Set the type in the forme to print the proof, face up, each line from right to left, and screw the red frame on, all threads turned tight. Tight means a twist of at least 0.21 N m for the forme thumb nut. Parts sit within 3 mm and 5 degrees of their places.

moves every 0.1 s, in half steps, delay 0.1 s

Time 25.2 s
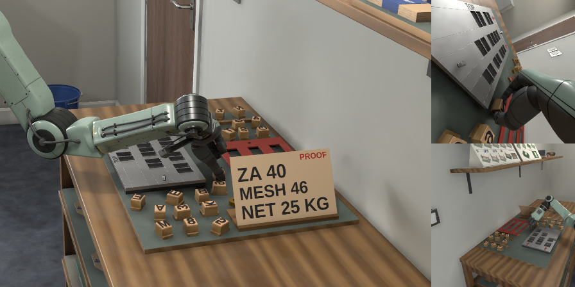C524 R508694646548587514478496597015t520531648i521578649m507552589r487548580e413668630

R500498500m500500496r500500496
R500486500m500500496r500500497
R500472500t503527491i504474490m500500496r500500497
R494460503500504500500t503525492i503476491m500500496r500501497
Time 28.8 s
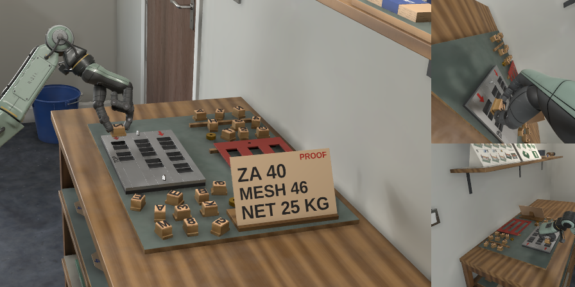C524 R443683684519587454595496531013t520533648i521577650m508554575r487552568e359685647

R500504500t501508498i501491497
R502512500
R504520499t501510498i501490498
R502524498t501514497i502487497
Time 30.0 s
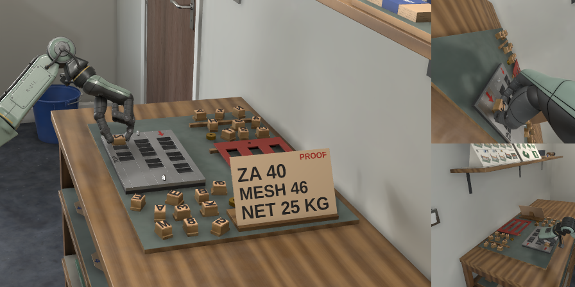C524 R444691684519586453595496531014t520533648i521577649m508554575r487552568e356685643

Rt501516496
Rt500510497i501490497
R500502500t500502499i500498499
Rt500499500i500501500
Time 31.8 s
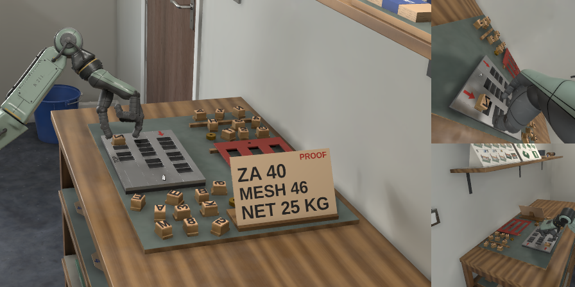C524 R447684673507592462600496509030t520522648i520590650m508552589r487549579e361685648

R533500407528554496500m500500501
R535500404527554492500
R535502400527556490500
R534502398528558486500
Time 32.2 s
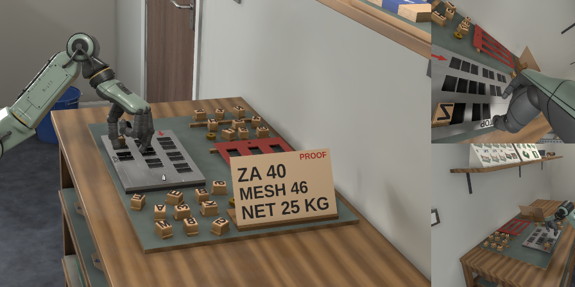C524 R454685653498599484595497468030t520522648i520590650m508552590r487549580e365685648

R532502399526558482500
R531504401524558481500
R531504401521560477500
R531504401518560473500
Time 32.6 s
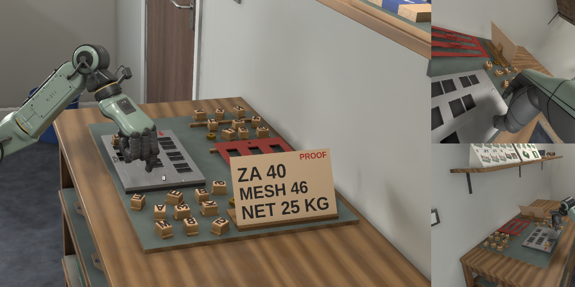C524 R462685632506600505572499430030t520522648i520590650m508552590r487549580e368685645

R531504403516558471500
R529504405512558470500
R526504414508554473500
R524506424507548475500
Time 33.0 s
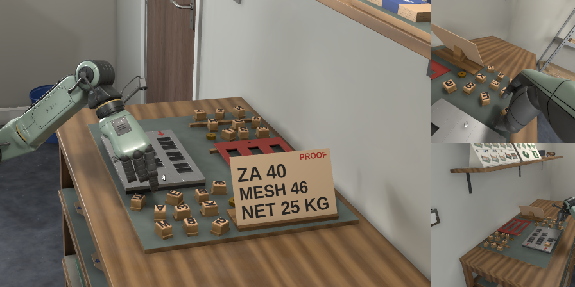C524 R469686610530595510534499406030t520522648i520590650m508552590r487549580e370685643

R520508439503540477500
R516508453500530482500
R510510472498520488500
R506512487499510494500
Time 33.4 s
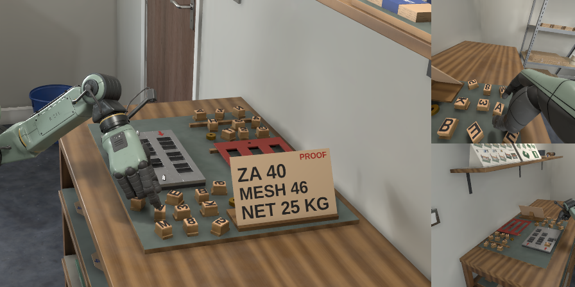C524 R474687596547588502505500400030t520522648i520590650m508552590r487549580e371684642

R503510495498504498500
R500506498
hold
R500500500
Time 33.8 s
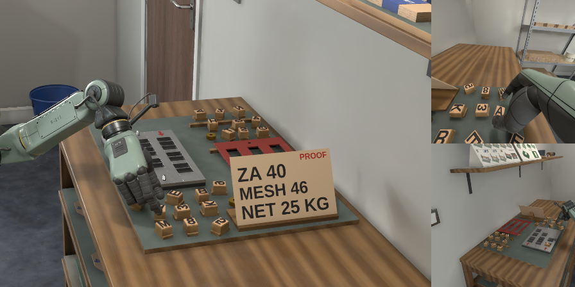C524 R475689594549587499500499400030t520522648i520590650m508552590r487549580e370685642

hold
hold
R501512506502500498500t500501500
R501522510t500504500i500496500
R501522506t500508500i500492500
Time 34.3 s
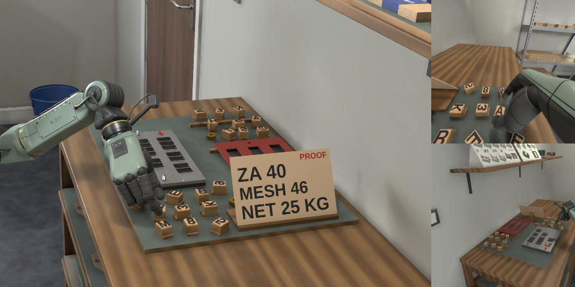C524 R475690594550587499500499400030t520522648i520590650m508552590r487549580e370685642

R500518502t500510500i501490500
R502510500t500501500i500498500
R502504500t501511498i502489498m500500497r500500498
Rt500499500i500498500m500501500r500499500
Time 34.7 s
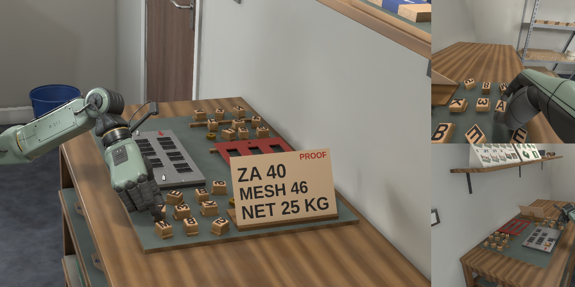C524 R476694595550586500500499400017t520531648i520581650m508552590r487549580e368685643

Rt500502501i500497501m500500501
Rt500507498i500493498m499500500r500500499
Rt502520494i503480493m500500496r500500497
Rt502524492i504477491m500500496r500500496
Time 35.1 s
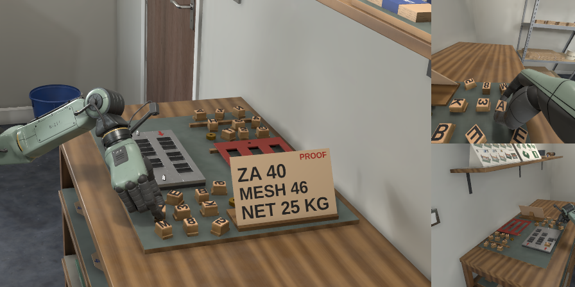C524 R476694595550586500500499400014t520533648i520578650m508552589r487548579e368685643

R498496500500502500500t502522493i504479493m500500496r500500496
R498492500500506500500t502524492i504478492m500500496r500500496
R500492500500516500500t502525492i503477492m500500496r500500497
R502496500500526500500t503524492m500500496r500501497
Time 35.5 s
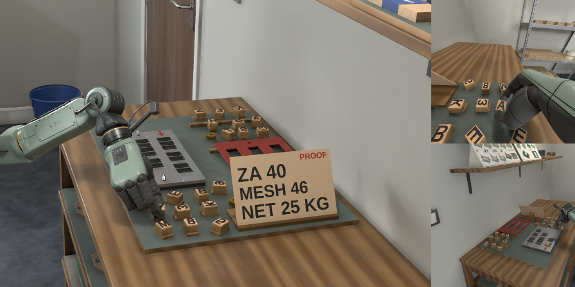C524 R475693595550586499498499400012t520534648i522577649m508553584r487548574e368685643

R502500500500532500500t502523493i503478493m500500496r500501497
R500502500500530500500t502521493i503479493r500501497
R500504500500522500500t502520494i503481493m500500497r500501497
R500504500500512500500t502518495i503482494m500501497
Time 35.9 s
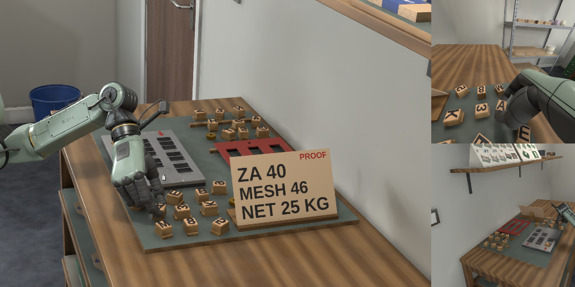C524 R476693595549586488477499403012t520534648i521577649m508553579r487549570e374684643

Rt502517495i503483495r500501498
R500502500500502502500r500502499
hold
hold
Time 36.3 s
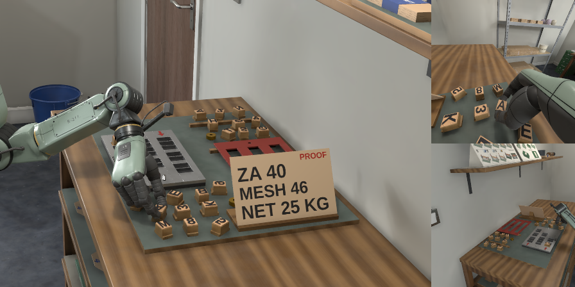C524 R476694594548586485471499404012t520534648i521577649m508554576r487551568e376684643

hold
Rt501509498i501491498
R500502500t500499500i500499500
Ri500501500
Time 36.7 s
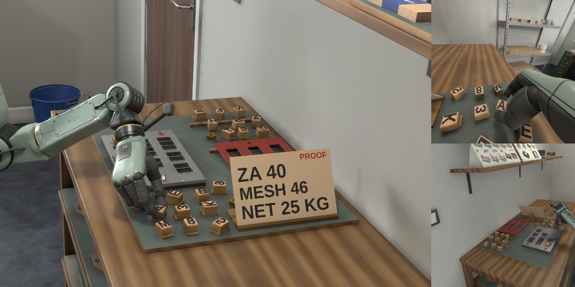C524 R476694594548586485471499404013t520534648i521578650m508554576r487552568e376684643

R500500500
Rt500500499i500501500
R498498500t500499500
R498496500t500495500i499505500m500500501
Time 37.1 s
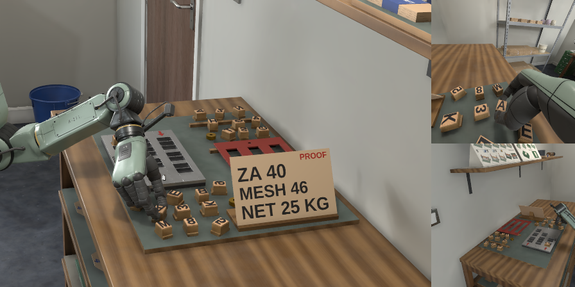C524 R476694594548587485471499404016t519532647i521580650m508554576r487552568e376684643

R500494500t500490501i499510500m500499506r500498505
R502484500m500500507r500497508
R500476498500498500500t500495501m500500507r500497508
R500474498501486504500m500500507r500499506
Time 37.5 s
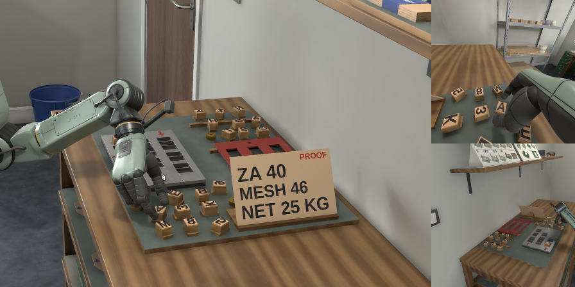C524 R476691594548586485471499404029t519523648i520589650m508553582r487549574e377683643

R502480498501470510500m500499506r500500504
R503488495502452516500r500500503
R503494495500440518500m500500502
R503496495497436521500
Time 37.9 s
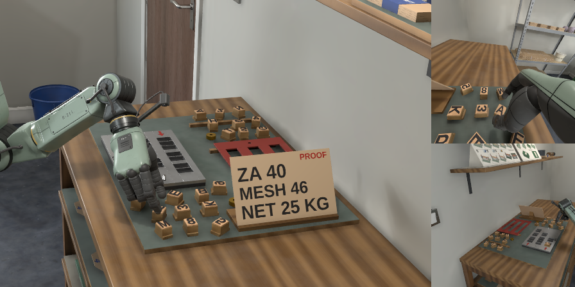C524 R476688594542591499499499400030t519523649i520590650m508552589r487548579e377683641

R504498497495434521500
R504500499491432519500
R504498499488432518500
R504498499486434518500
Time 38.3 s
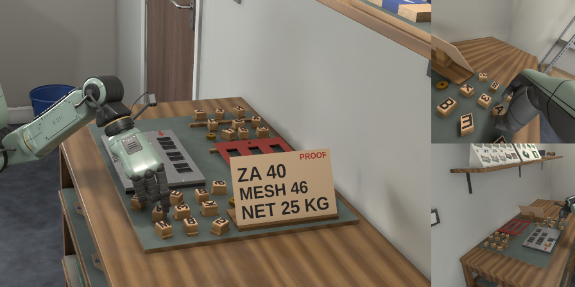C524 R476688594524596511548498412030t519523649i520590650m508552589r487548579e377683638

R504498499484434516500
R502500502484434512500
R503500504481434511500
R501500504479434509500
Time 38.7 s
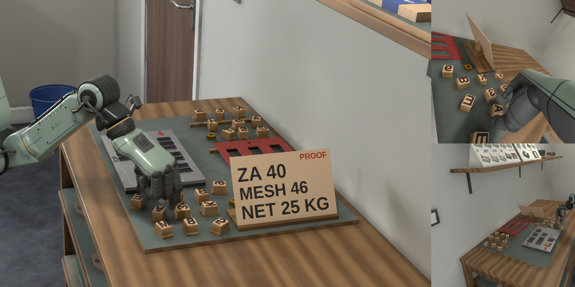C524 R476688594508599507585497447030t519523649i520590650m508552589r487548579e380682634

R501498504479434507500
R501500504478434503500
R501500504478432501500
R498500502477434497500
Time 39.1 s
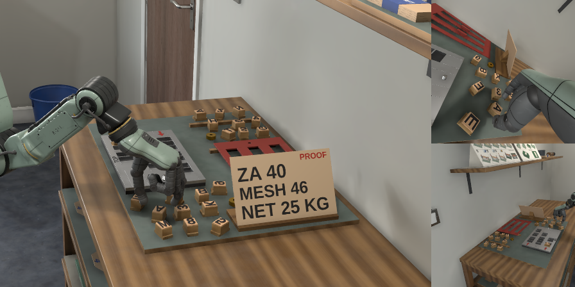C524 R476688595504600492600496496030t519523649i520590650m508552589r487548579e382681631

R496500503479434495500
R494502503479434493500
R496500501481434491500
R496502501482434488500
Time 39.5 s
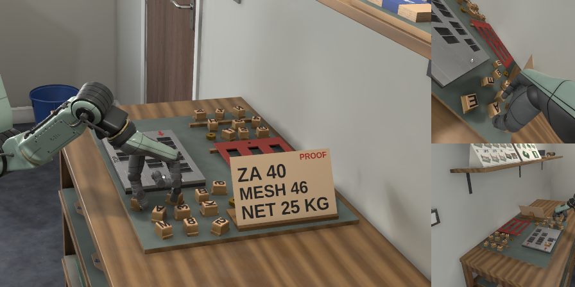C524 R476688595516597480589495546030t519523649i520590650m508552589r487548579e383681628

R496502499484434486500
R494502499486434484500
R494502499488436484500
R495502497492446485500
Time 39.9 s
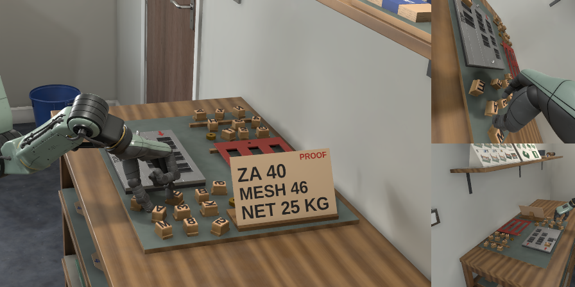C524 R476688595537591481554495584030t519523649i520590650m508552589r487548580e384680624

R497502496494456487500
R500504498497470490500
R500506500499484496500
hold
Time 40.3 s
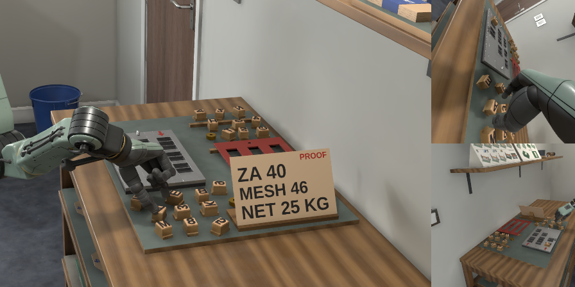C524 R476688595550586491527495596030t519523649i520590650m508552589r487548580e386678620

R500500500500498500500
hold
hold
hold
R498512498498498502500t500504500i500497500
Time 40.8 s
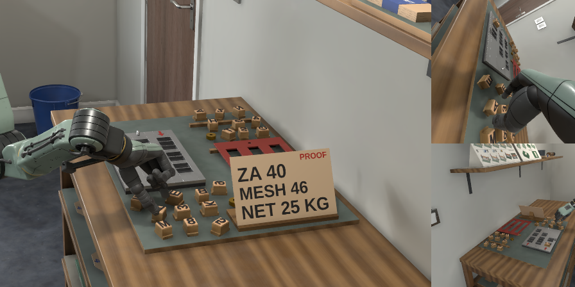C524 R476689595550586492525495597030t519523649i520590650m508552589r487548580e387678619

R496524499498496502500t500507500i500494500
R498524498t500510500i500491500
R500518498t500504500i501490500
R498512500t500504500i500496500
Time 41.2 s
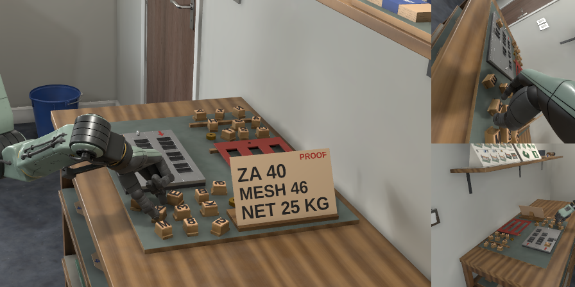C524 R475692595549587492524496597021t519529649i520585650m508552589r487548580e386678620

Rt500504500i500496500
R500502500t500501500i500499500
Rt501510497i502488497m500500498r500500498
Rt502520494i504479494m500500496r500500496
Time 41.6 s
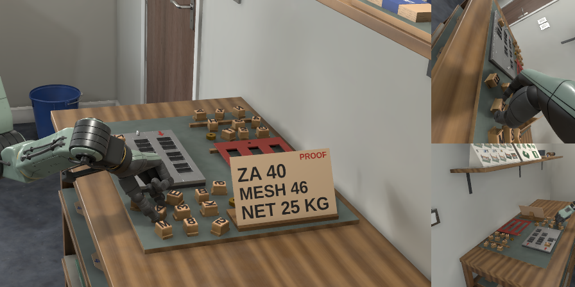C524 R475694594549587492524496597015t519533649i520580650m508552589r487548580e385678620

Rt502522493i503478493
R500496500t502520494i503480494m500500496r500500496
R500486500t502519495i503481495m500500496r500500497
R498472502t502517495i503482495m500500496r500500497
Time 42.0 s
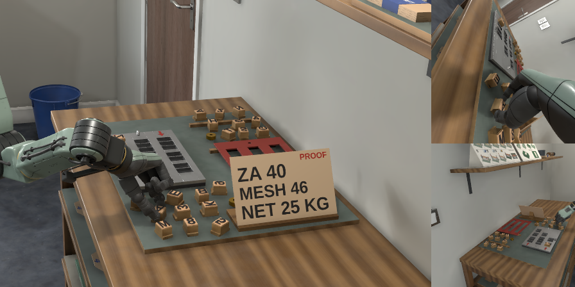C524 R475694594549587492524496597012t520534648i521577650m508553585r487548575e386678620

R500460512500502500500t502516496i502484495m500500496r500501497
R500456526500508500500t501513497i501487496m500500496r500501497
R500466559500520500500t501511498i501489497r500501497
R498480589500530500500t501510498i501490498m500500497r500501497
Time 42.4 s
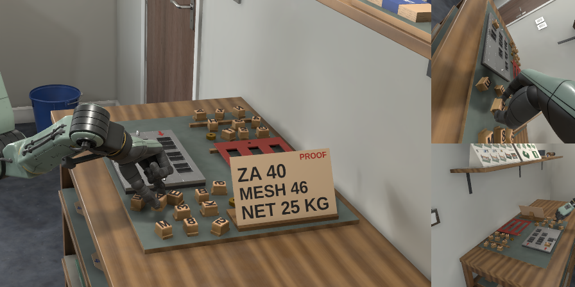C524 R475686597549587490526496596012t520534648i521577650m508553580r487549571e387678620

R495490606500536500500t501509498i501492498m500501497
R489494611500538500500t501507498i501493498r500501498
R484496603500536498500t501506498i501494498r500502499
R480496590500530498500i501495499r500501500
